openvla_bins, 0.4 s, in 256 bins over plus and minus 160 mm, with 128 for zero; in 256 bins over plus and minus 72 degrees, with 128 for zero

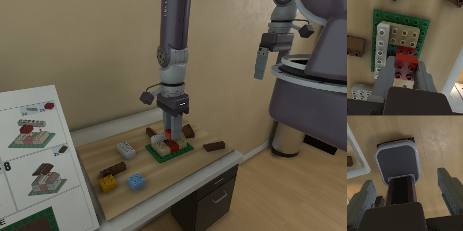R 318 -141 618, -1 89 45, 86 -22 45, 94. L -5 48 563, -1 90 44, 56 37 -74, 31. Base. Camera 379, 1 -89 -45

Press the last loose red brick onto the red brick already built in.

128 128 128 128 128 128 255 128 132 130 128 128 128 34 128 128 128
